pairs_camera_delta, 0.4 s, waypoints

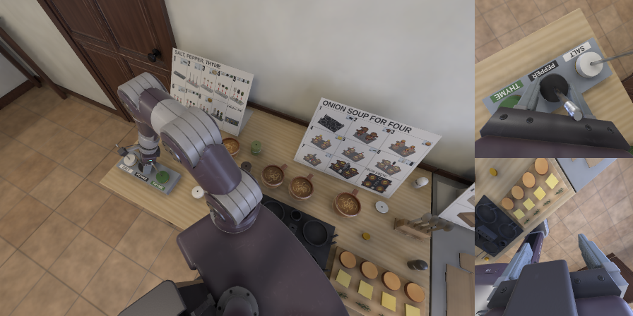R 436 404 363, 1 51 86, 57 71 -42, 94. L -393 33 866, -40 58 71, -38 -81 45, 51. Base. Head 55 60. Camera 1691, 0 -50 -87

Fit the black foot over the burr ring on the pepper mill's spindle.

R: position x=-2 y=-2 z=+0 rotation rx=-0.1 ry=+0.0 rz=+0.0 | L: position x=+0 y=+10 z=+14 rotation rx=-0.6 ry=+0.5 rz=-0.3 grip=-12 | base forward=+0 left=+0 turn_left=+0.0 | head pan=-0.1 tilt=+0.0
